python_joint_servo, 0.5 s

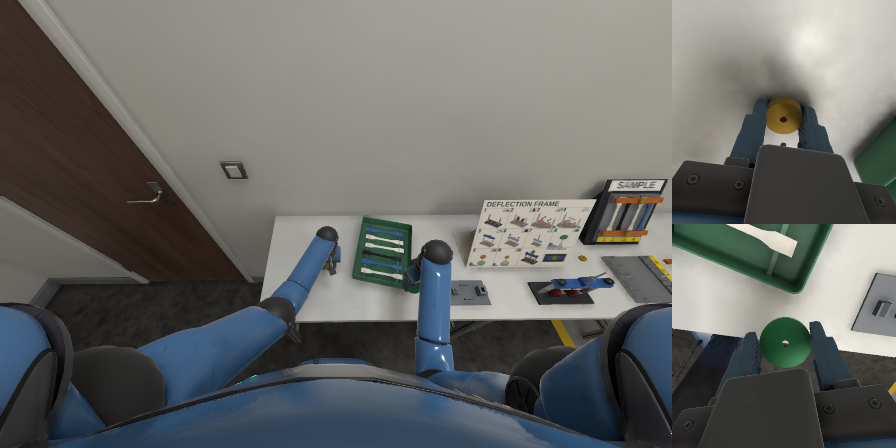R joints 10 -4 114 0 -110 -30, 400 -271 132, 0 0 -100, 35 -94 0, 51. L joints -23 23 58 0 -81 23, 526 30 16, 0 0 -100, 1 -100 0, 34. Torso joints 830. Base. Head 0 54. Camera 104 0 896, 59 0 -81, 0 -100 0
right.servo_j([0.173, -0.065, 1.990, 0.005, -1.923, -0.528])
right.gripper.move(0.051)
left.servo_j([-0.393, 0.399, 1.020, 0.003, -1.419, 0.404])
left.gripper.move(0.034)
torso.move(0.830)
base.move(0.000, 0.000, 0.000)
head.move(0.001, 0.942)

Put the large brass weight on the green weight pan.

right.gripper.move(0.041)
left.servo_j([-0.393, 0.384, 1.105, 0.003, -1.489, 0.405])
left.gripper.move(0.000)
